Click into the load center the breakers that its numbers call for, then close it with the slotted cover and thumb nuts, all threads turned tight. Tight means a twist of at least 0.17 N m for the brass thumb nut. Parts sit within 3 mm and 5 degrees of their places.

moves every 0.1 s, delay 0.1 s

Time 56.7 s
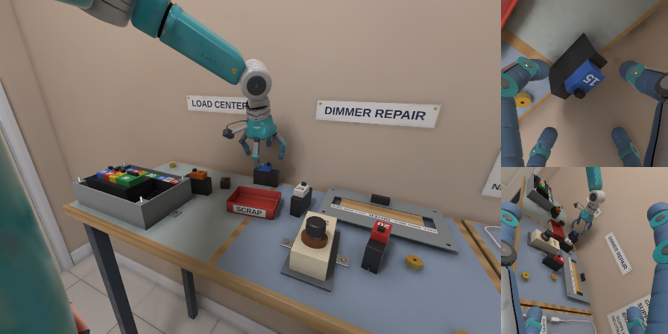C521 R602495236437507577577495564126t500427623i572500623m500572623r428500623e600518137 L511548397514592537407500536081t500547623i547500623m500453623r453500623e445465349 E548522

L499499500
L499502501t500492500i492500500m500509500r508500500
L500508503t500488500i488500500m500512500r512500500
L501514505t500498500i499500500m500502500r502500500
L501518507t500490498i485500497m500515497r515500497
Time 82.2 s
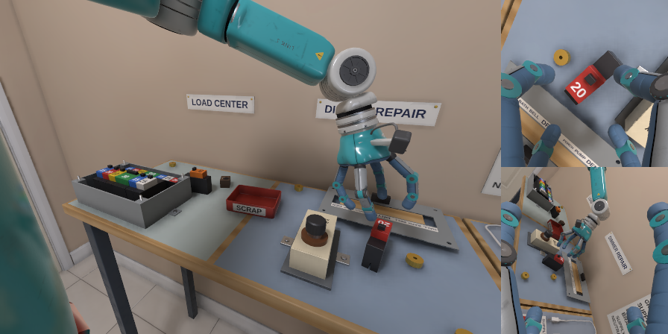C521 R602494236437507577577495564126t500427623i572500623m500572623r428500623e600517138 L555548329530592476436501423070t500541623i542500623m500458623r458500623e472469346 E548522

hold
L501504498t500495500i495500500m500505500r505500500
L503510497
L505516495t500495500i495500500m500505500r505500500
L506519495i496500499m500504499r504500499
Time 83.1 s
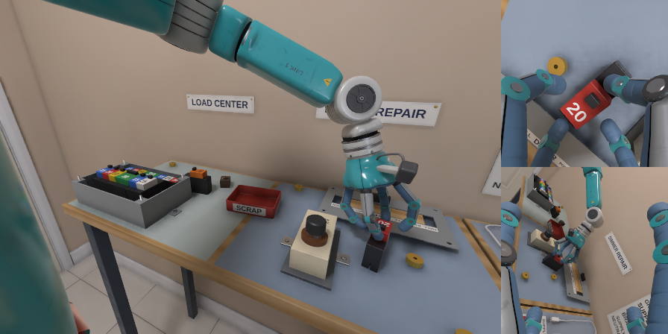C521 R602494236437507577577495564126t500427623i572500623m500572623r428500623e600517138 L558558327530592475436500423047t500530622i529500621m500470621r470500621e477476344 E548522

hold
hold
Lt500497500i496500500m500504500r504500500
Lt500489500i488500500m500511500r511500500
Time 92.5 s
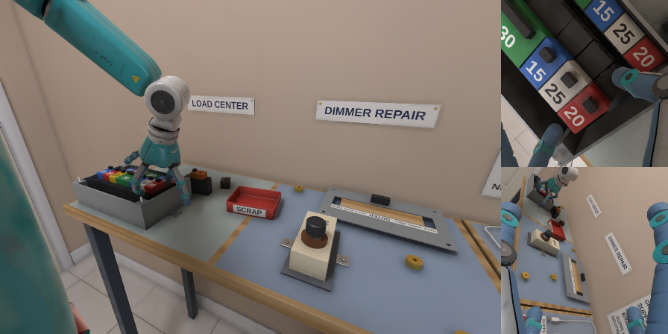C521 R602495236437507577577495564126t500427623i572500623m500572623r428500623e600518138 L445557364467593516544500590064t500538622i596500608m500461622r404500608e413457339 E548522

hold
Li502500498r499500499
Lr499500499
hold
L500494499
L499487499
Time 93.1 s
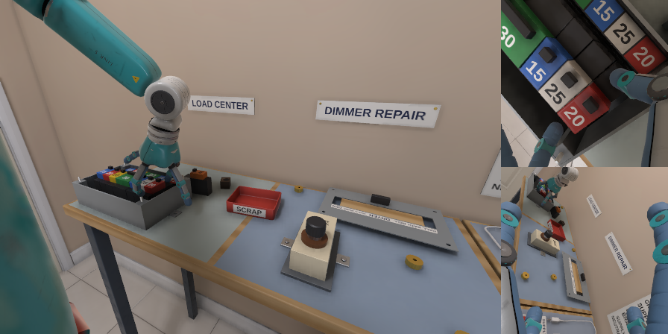C521 R602495236437507577577495564126t500427623i572500623m500572623r428500623e600518137 L445556364467593516544500590063t500538623i596500608m500462623r403500607e412456339 E548522

L499478500
L499473500
L500471499
L500472499
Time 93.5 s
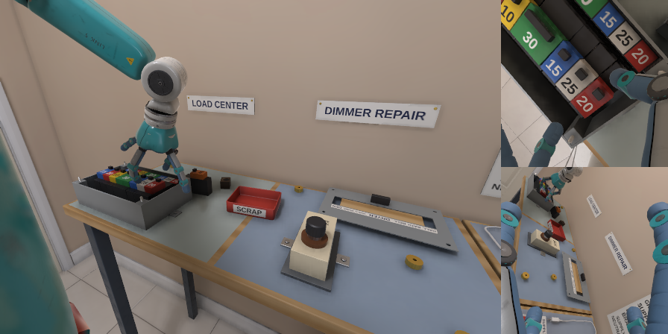C521 R602495236437507577577495564126t500427623i572500623m500572623r428500623e600518138 L445544364467593516544500590063t500538623i596500608m500462623r403500607e407454335 E548522

L500479499
L499486500
L499492500
hold
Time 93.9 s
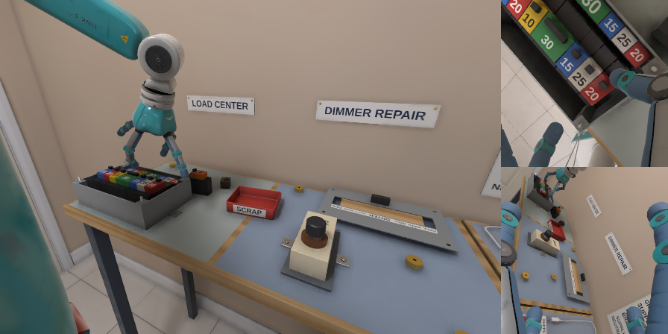C521 R602495236437507577577495564126t500427623i572500623m500572623r428500623e600518138 L445539364467593516544500590063t500538623i596500608m500462623r403500607e404453333 E548522

hold
hold
B504500498
B516500492
B528500485
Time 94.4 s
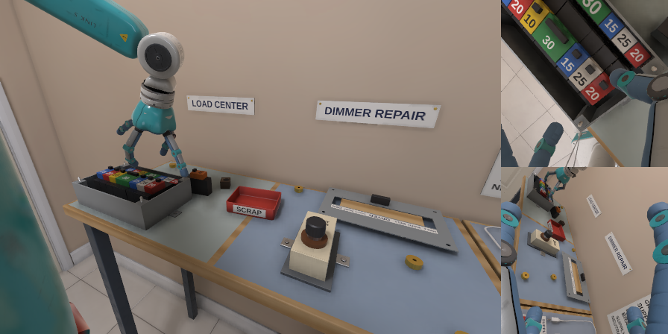C521 R602495236437507577577495564126t500427623i572500623m500572623r428500623e601518138 L445539364468593517544499590063t500538623i596500608m500462623r403500607e405453334 E548522

B532500482
B524500484
B511500491
hold
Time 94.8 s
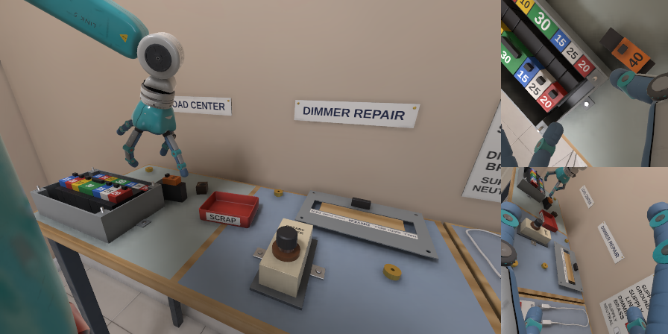C522 R602496236437507577577496564126t500427623i572500623m500572623r428500623e599518136 L445539364467593516544500590063t500538623i596500608m500462623r403500607e403452332 E548522

hold
hold
hold
hold
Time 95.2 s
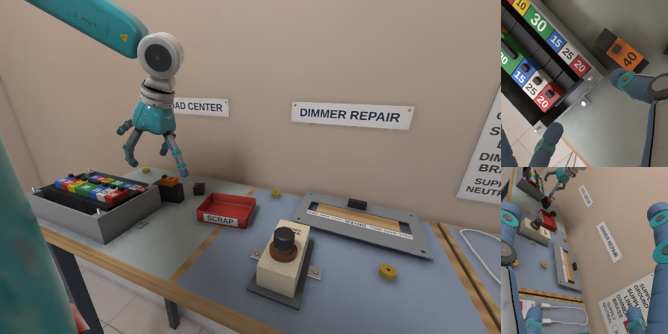C522 R602495236437507577577496564126t500427623i572500623m500572623r428500623e600518137 L445539364467593516544500590063t500538623i596500608m500462623r403500607e403453332 E548522

hold
hold
hold
hold
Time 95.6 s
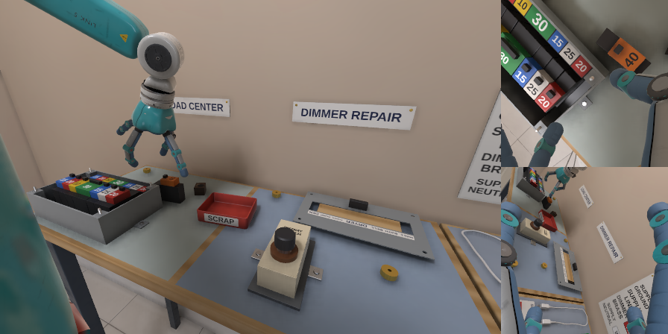C521 R602495236437507577577495564126t500427623i572500623m500572623r428500623e600518138 L445539364467593516544500590063t500538623i596500608m500462623r403500607e404453333 E548522

L507500499498506500500 B500500500
L517501498496513500500
L530502498493522501500
L540504498491529501500
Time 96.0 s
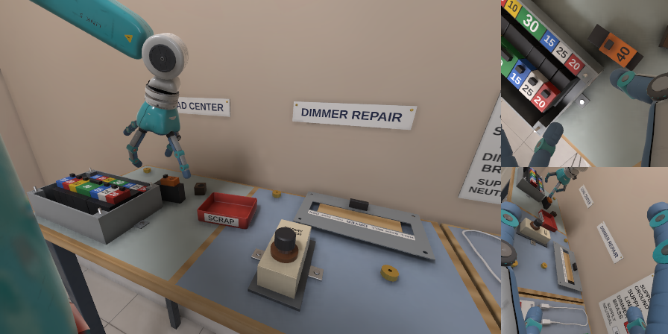C521 R602495236437507577577495564126t500427623i572500623m500572623r428500623e600518138 L450540364469594517556504583063t500538623i596500608m500462623r403500607e409453337 E548522

L547505498490534501500
L550505497490537501500
L552505496490539501500e541502516
L552506497491539501500e541501513
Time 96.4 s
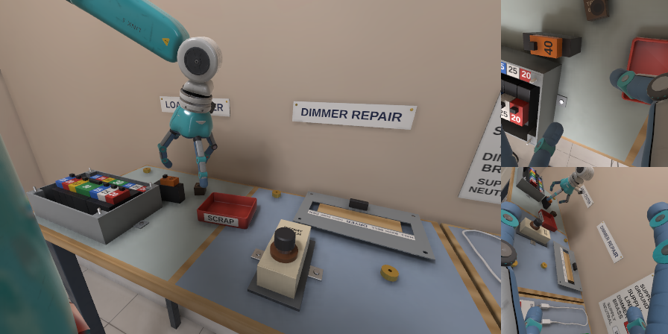C521 R602495236437507577577495564126t500427623i572500623m500572623r428500623e600518138 L471543363476596517589515543063t500538623i596500608m500462623r403500607e425454344 E548522

R500499499 L552506497492539501500
L552505497493540501500
L551505497493539501500
L551505497494539501500
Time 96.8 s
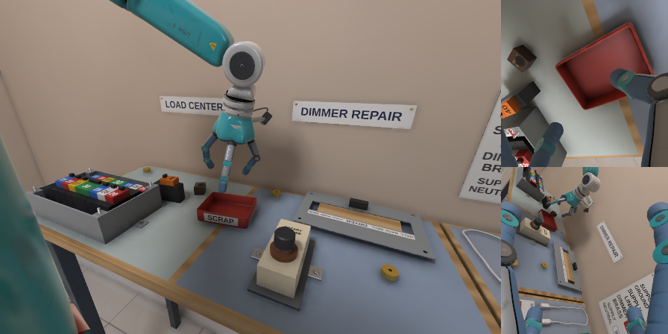C521 R602495236437507577577495564126t500427623i572500623m500572623r428500623e600518137 L495545362484597518597519483063t500538623i596500608m500462623r403500607e443456348 E548522

L550506497495540501500
L551506496496540501500
L551505496497540502500e541509497
L551505497498540502500e539510495
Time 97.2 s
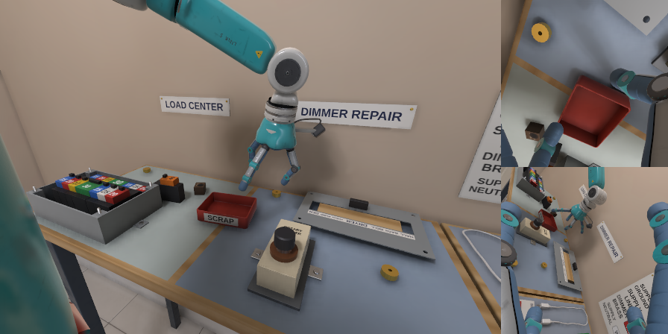C521 R602495236437507577577495564126t500427623i572500623m500572623r428500623e600518137 L518548360492598518569518430063t500538623i596500608m500462623r403500607e461461348 E548522

L551505497499540501500e538512493
L550506497499540501500
L551505497500540501500
L550505497501540502500
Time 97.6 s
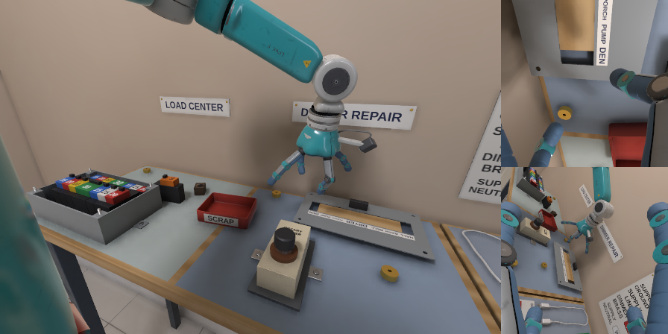C521 R602495236437507577577495564126t500427623i572500623m500572623r428500623e600518137 L541552359501598518516518403063t500538623i596500608m500462623r403500607e477468344 E548522

L546505497502537502500
L541505497502533501500
L530503498502525500500
L519501498501516500500
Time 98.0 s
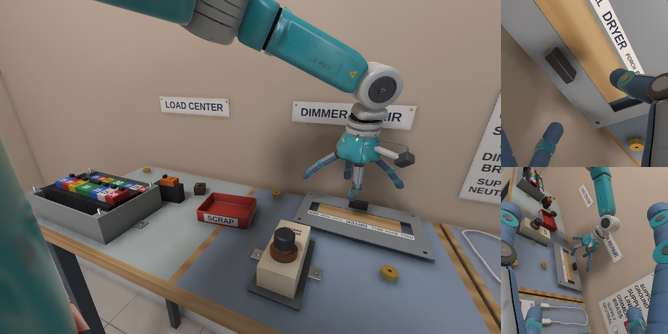C521 R602495236437507577577495564126t500427623i572500623m500572623r428500623e600518137 L560554358508598518465520408063t500538623i596500608m500462623r403500607e490475337 E548522

L509499499501508500500
hold
hold
hold
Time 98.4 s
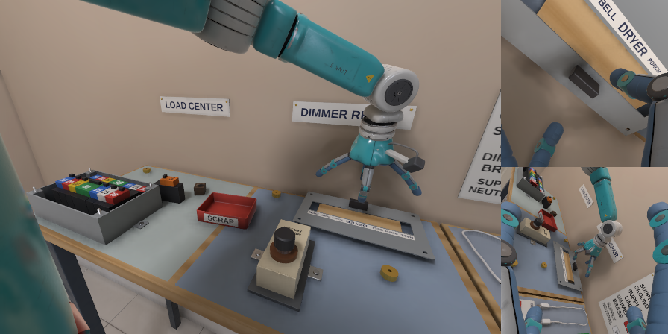C521 R602495236437507577577495564126t500427623i572500623m500572623r428500623e600518137 L564555358509598519456521413063t500538623i596500608m500462623r403500607e492476336 E548522

hold
hold
hold
hold
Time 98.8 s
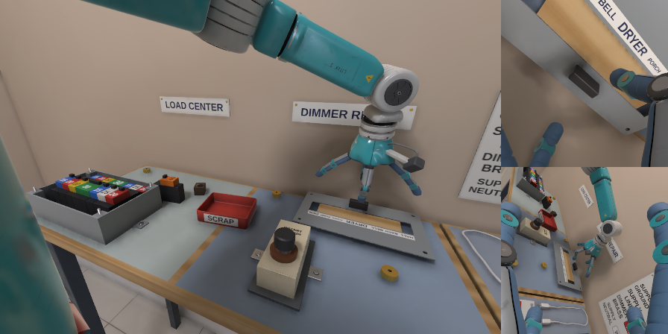C521 R602495236437507577577495564126t500427623i572500623m500572623r428500623e600518137 L564555358509598519456521413063t500538623i596500608m500462623r403500607e492476336 E548522

Lt500482500i489500508m500510501r510500508
Li485500510r516500511
Lt500486500i483500511m500511501r517500512
L499498500i482500510m500512500r518500510
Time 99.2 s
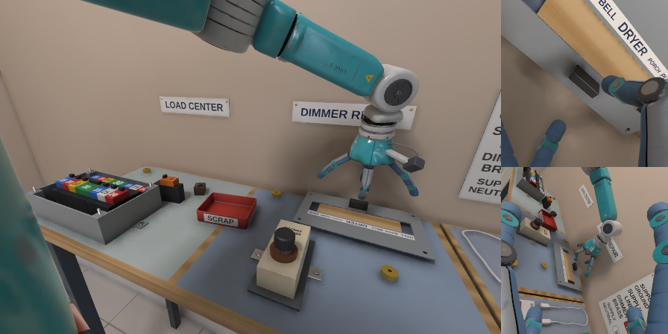C521 R602495236437507577577495564126t500427623i572500623m500572623r428500623e600518137 L564555358509598519456521413040t500522623i586500615m500469624r413500615e492476336 E548522

Li481500508m500510499r519500508
L499499500i481500507r519500507
Li480500505r520500505
Li481500504r520500504
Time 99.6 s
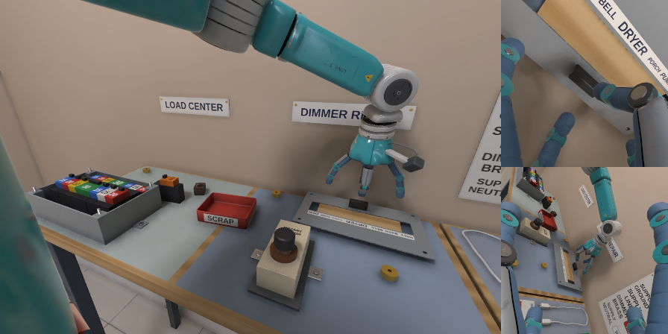C521 R602495236437507577577495564126t500427623i572500623m500572623r428500623e600518137 L564555358509598519456521413028t500520623i565500625m500479623r434500625e492476336 E548522

L499498499i485500502r516500502
Li489500500r512500500
Li492500499r508500499
Li494500499r507500499
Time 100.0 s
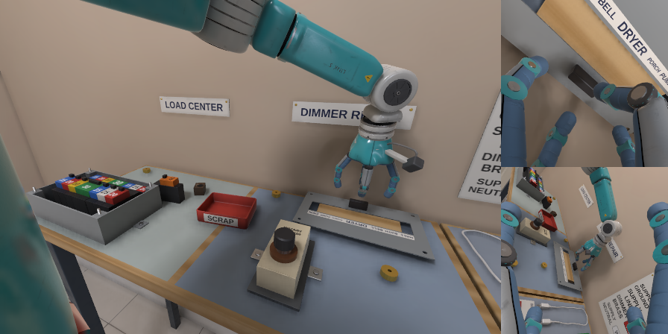C521 R602495236437507577577495564126t500427623i572500623m500572623r428500623e600518137 L564554358509598519456521413027t500520623i547500627m500480623r453500627e492476336 E548522

L499500500i494500498r507500498
L500505501i494500498r506500498
L501512502i494500498r506500498
R499499500 L502518503i495500498r505500498
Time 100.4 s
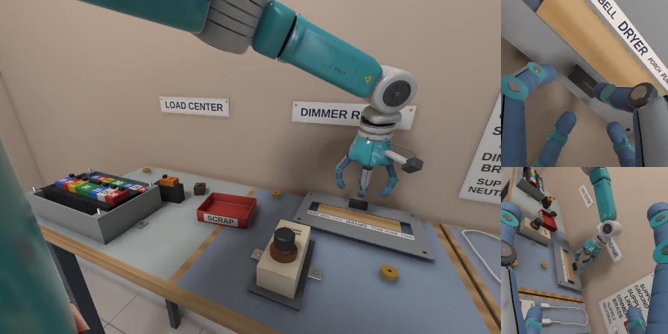C521 R602495236437507577577495564126t500427623i572500623m500572623r428500623e600518137 L564556359509598519456521413027t500520623i539500625m500480623r461500625e493478335 E548522

L502520504500499500500
L501518503
L501513502
L500507501
